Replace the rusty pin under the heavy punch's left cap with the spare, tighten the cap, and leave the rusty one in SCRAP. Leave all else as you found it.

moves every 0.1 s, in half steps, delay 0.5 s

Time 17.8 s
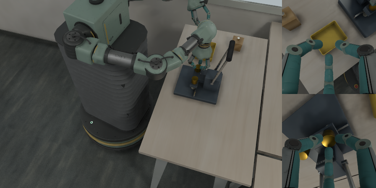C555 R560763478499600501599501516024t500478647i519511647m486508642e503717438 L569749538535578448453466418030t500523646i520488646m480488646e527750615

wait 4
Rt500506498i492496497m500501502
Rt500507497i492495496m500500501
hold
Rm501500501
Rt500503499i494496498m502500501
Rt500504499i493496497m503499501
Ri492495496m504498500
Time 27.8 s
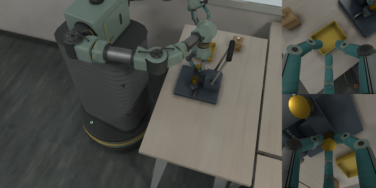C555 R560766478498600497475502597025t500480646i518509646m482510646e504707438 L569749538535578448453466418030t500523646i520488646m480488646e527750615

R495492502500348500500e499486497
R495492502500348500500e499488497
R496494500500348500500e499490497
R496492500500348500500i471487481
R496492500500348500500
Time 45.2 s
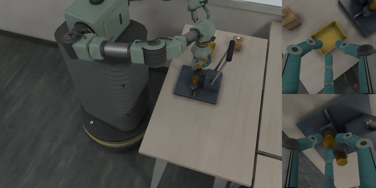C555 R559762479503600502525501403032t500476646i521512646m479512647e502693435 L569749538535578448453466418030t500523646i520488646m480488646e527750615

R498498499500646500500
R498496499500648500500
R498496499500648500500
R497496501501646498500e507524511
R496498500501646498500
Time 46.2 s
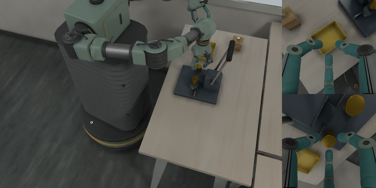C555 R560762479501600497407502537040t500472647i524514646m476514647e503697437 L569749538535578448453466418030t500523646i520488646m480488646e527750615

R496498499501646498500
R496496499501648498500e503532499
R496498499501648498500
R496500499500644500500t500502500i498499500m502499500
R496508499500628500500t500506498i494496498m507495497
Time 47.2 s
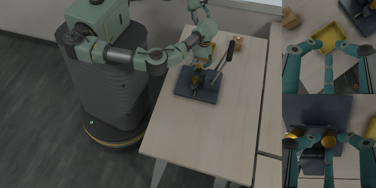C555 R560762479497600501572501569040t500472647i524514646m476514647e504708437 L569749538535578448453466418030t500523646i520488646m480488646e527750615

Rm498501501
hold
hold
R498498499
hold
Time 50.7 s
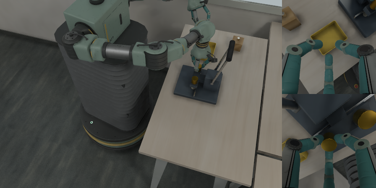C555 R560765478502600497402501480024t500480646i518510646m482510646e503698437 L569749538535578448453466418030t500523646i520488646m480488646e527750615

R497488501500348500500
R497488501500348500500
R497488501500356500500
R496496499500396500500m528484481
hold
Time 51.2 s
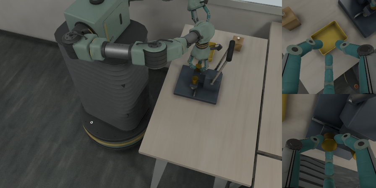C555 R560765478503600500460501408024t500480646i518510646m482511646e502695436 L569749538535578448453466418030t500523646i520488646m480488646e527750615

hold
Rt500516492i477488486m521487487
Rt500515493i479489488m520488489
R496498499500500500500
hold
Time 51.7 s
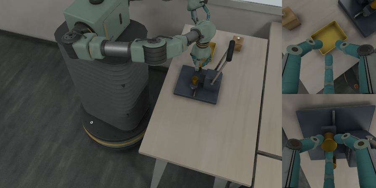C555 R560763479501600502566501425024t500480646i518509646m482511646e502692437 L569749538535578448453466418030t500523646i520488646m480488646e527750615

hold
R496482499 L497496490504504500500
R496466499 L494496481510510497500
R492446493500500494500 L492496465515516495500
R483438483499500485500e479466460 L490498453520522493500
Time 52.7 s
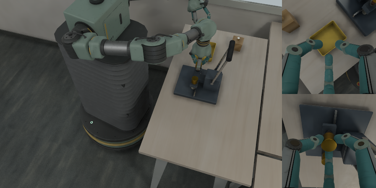C555 R560760478501600503572501431025t500480646i517510646m482510647e502689436 L569749536533580450449470419030t500523646i520488646m480488646e530748614

R423504405500500455500 L486498429527540495500e557446427
R420506401498500454500 L488498429527540495500e553444428
R418506401498500454500 L488498429527542497500e548442424
R422506407499500457500 L487500431527542497500e543446420
R432506414500500461500 L487498431524542498500
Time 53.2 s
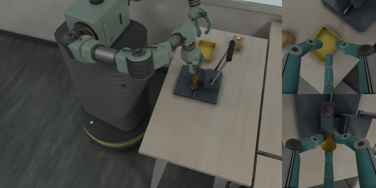C555 R551752466526596501570482431024t500480646i517510646m482510646e489683414 L567749523527587459430489429030t500523646i520488646m480488646e543738603

R446504433499500470500 L487498433524542498500
R459502450500500478500 L489498432523542500500
R476498474499500487500 L489500434523542502500
L489500434522542504500
L488502436522544504500
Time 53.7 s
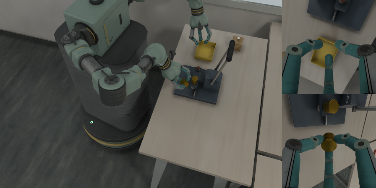C555 R535753444559581501559458431024t500480646i517510646m482510646e465688389 L564750507519594472411504455030t500523646i520488646m480488646e554726588

L490504436522544504500
L490508441519544505500
L491514443519544507500e501482419
L492520452516540508500e497494428
L493526461514536508500
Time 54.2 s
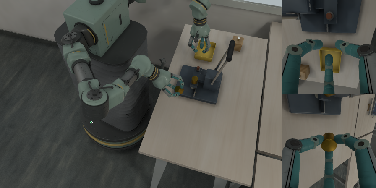C555 R529754435569573500553450431024t500480646i517510646m482510646e449694380 L562750494512598482402508481030t500523646i520488646m480488646e560717570

L495528474511530506500
L495530485507522505500
L497520497506512502500
L498510499502506501500
hold
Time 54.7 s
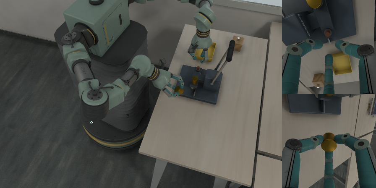C555 R529754435569573500553450431024t500480646i517510646m482510646e449694380 L560753482503600495401504514030t500523646i520488646m480488646e561712553

hold
hold
hold
hold
R499498502 L499496504
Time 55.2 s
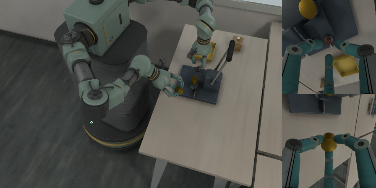C555 R529754435569573500553450431024t500480646i517510646m482510646e449694380 L560758478500600501404500529030t500523646i520488646m480488646e560712547

hold
L500496504
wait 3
L497506501
L497514501t500496499i495503498m505503498
L497528501t500498500i498501500m501501500
L498536499t500495498i493504497m507504497
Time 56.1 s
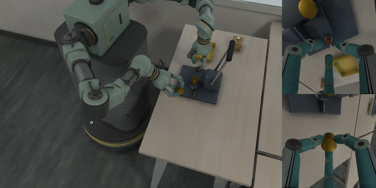C555 R529754435569573500553450431024t500480646i517510646m482510646e449694380 L560758479500600500404500529030t500523646i520488646m480488646e560712548

L500536500t500501501i501499501m499500501
L499530502t500501501
L499520502i503498502
L497512503
hold
L497500501
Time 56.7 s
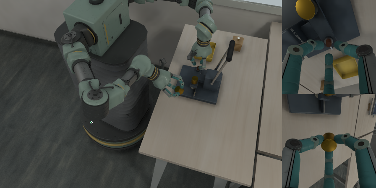C555 R529754435569573500553450431024t500480646i517510646m482510646e449694380 L560762479500600500404500529023t500520646i517490646m483490646e560715548

hold
Lt500495500i496502500m503502500
Li495503500m504502500
Lt500494500m504502500
Lt500494500i495503500m504502500
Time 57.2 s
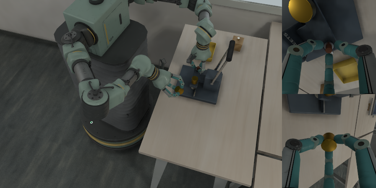C555 R529754435569573500553450431024t500480646i517510646m482510646e449694380 L560767479500600500404500529026t500521647i518489647m482490646e560718548

Lt500495500i495503500m504502500
Lm504502500
Lt500495497i493504496m506504497
Lt500490494i488507492m511506493
Lt500491495
Lt500491495i488507492m511506493
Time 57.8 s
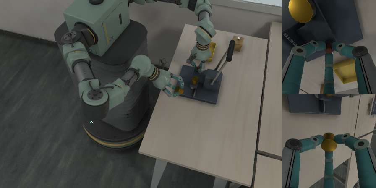C555 R529754435569573500553450431024t500480646i517510646m482510646e449694380 L560767478500600500404500529016t500515647i514492647m486492647e560718548

Lt500490495i487508492m512507493
hold
hold
L499484502
L499468502
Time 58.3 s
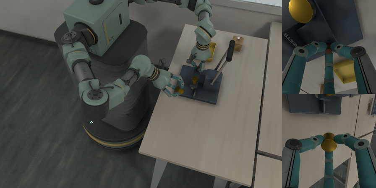C555 R529754435569573500553450431024t500480646i517510646m482510646e449694380 L560767478500600500404500529009t500512646i511493646m489494646e560718548

L499448502
L497434503
L499424504499498497500
L499420508497496497500
L505422527490490492500
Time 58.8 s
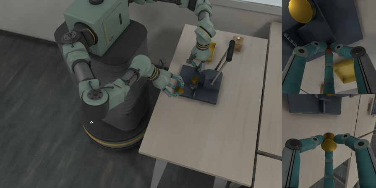C555 R529754435569573500553450431024t500480646i517510646m482510646e449694380 L560767478500600500404500529009t500512646i511494646m489494646e560718548

L512430554483482487500
L521450585477476483500e505502607
L527472604474472479500e496526631
L530494614471472481500
L531510616469472480500
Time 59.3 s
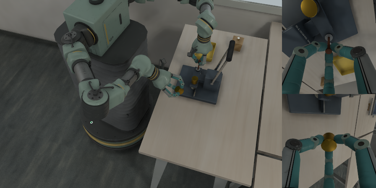C555 R529754435569573500553450431024t500480646i517510646m482510646e449694380 L560754479501600500404501528009t500512646i511494646m489494646e560708548

L529522616468472482500
R499498502 L530534614468472484500
L529546611468472484500
L528556607467474485500
L524560596469476486500
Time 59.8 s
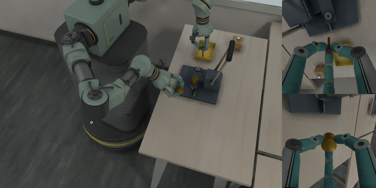C555 R529754435569573500553450431024t500480646i517510646m482510646e449694380 L564745492512598487402514514009t500512646i511494646m489494646e560709569

L518558582472480489500
L513552556478484492500
L507542533485490494500
L503526514
L500512504496498499500
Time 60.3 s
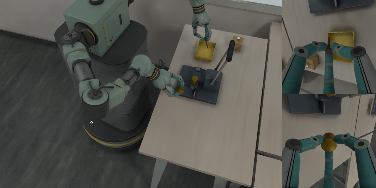C555 R529754436569573500553450431024t500480646i517510646m482510646e449694380 L572753517530590467405527487009t500512646i511494646m489494646e548720603

hold
hold
hold
hold
hold
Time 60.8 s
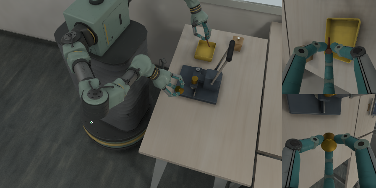C555 R529754436569573500553450431024t500480646i517510646m482510646e449694380 L575763528538582458408529473009t500512646i511494646m489494646e535723621

L496496499
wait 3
L500508494
L504520491e505524487
L504538491
L502550494
L499550497
L498542499t500493496i490505494m509506495
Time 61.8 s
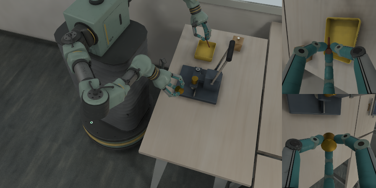C555 R529754436569573500553450431024t500480646i517510646m482510646e450694380 L575764528539582458408529472009t500512646i511494646m489494646e534723621

L497526501t500497499i496502499m503502499
Lt500501500i501500500m499500500
Lt500502500i502499500m498499500
L498498499t500503499i503499499m497498499
Lt500504500i503498500m497498500
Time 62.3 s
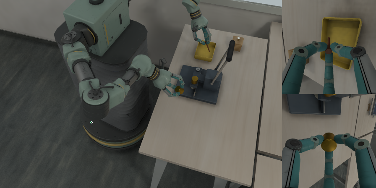C555 R530754436569573500553450431024t500480646i517510646m482510646e450694380 L576771527539582458408529472009t500512646i511494646m489494646e534728620

Lt500508500i506496500m493496500
hold
Lt500505500i504497500
hold
hold
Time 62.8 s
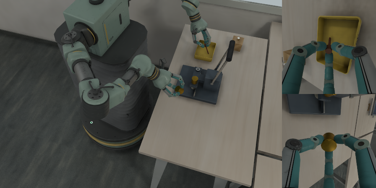C555 R529754436569573500553450431024t500480646i517510646m482510646e450694380 L576775527539582458408529472013t500514646i513493647m487493646e534729620

Li501500500
hold
hold
L497486501501498503500
L500470500502496505500
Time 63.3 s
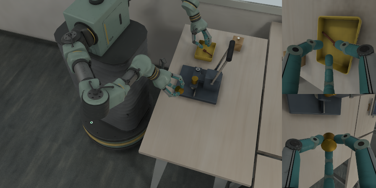C555 R529754436569573500553450431024t500480646i517510646m482510646e450694380 L576775527539582458408529472029t500522646i519489646m480489646e534729620

L506446500505490510500
L515422501505484515500
L537408505503478516500
L563406509498474512500
L592424516496472509500
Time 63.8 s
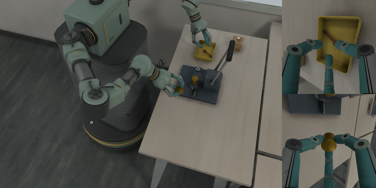C555 R529754436569573500553450431024t500480646i517510646m482510646e450694380 L576775527539582458408529472030t500523646i520489646m480488646e534729619

L614446520495470507500
L623468521502472511500
L621482520509474521500
L608488515518478530500
L590492510523480536500
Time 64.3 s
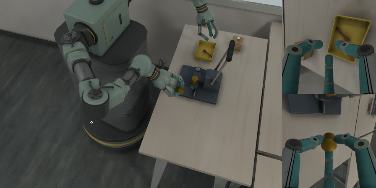C555 R529754436569573500553450431024t500480646i517510646m482510646e450694380 L583759528536586464411521460030t500523646i520489646m480488646e539725615

L576496509526482538500
L567504508527484536500
L559516507526484533500
L553530507525484531500
L538540508521484525500
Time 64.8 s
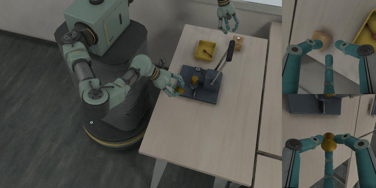C555 R530754436569573500553450431024t500480646i517510646m482510646e450694380 L608754532529592475417511445030t500523646i520489646m480488646e548721603

L521542506515486516500
L509534505510492508500e507496447
hold
L499506502
hold
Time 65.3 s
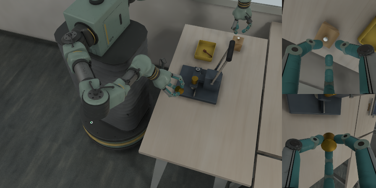C555 R529754436569573500553450431024t500480646i517510646m482510646e450694380 L621758534506600494423501436030t500523646i520489646m480488646e558711579

hold
hold
L496504499t500498500i498501500m502501500
L499514497t500497499i495503498m504502499
L499528497t500499500i499501500m502501500
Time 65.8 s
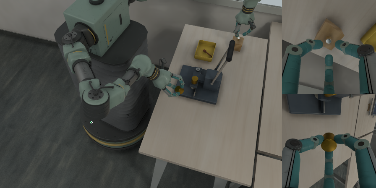C555 R529754436569573500553450431024t500480646i517510646m482510646e450694380 L623763535500600500426500433030t500523646i520489646m480488646e560709569

L499538497t500496499i495503498m504502498
L496538499t500491497i489506495m511506495
L496530500t500498499i497501499m503501499
L496520500t500504502i505497503m496498503
L497510501
hold
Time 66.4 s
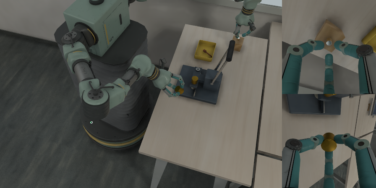C555 R529754436569573500553450431024t500480646i517510646m482510646e449694380 L623766535500600500426500433024t500521646i517490645m482490646e560711568

hold
L496498500
Lt500495500i496503500m504502500
Lt500494500i495503500m505503500
Lt500494500i495503500
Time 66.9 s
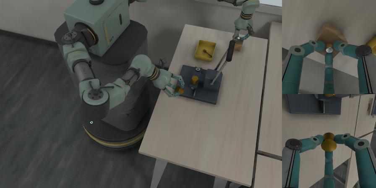C555 R529754436569573500553450431024t500480646i517510646m482510646e450694380 L623772534500600500426500433020t500519646i515491645m485491645e560714567

Lt500494500i494503500m505503500
Lt500498499i497502499m503501499
Lt500493496i490505495m509505495
Lt500488493i484509490m516509490
Lt500484492i480511487m520512487
hold
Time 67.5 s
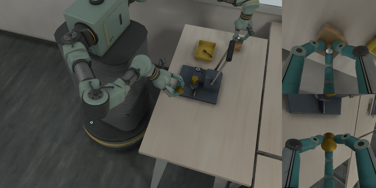C555 R529754436569573500553450431024t500480646i517510646m482510646e450694380 L623773534500600500426500433016t500515647i514492647m486492647e560714567

hold
Lm518511488
hold
L496494500
hold
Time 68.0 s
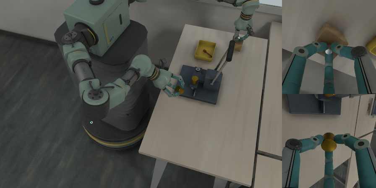C555 R529754436569573500553450431024t500480646i517510646m482510646e450694380 L623773534500600500426500433008t500511645i511494646m489494646e560715567

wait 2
Rt500521489i471485481m529485481 L496480500
L496462500
L496440500
L494428500
L489416496498504499500
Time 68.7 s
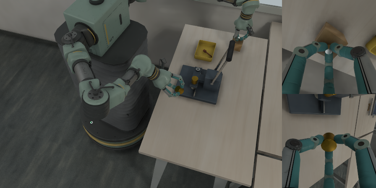C555 R529754436569573500553450431024t500480646i517510646m482510646e450694380 L623772534500600500426500433008t500511646i511494646m490493646e560714568

L479414492495508496500
L458424480488516493500
L436440472483522489500
Re502500501 L417456460478528485500e483524585
L404466455475532482500
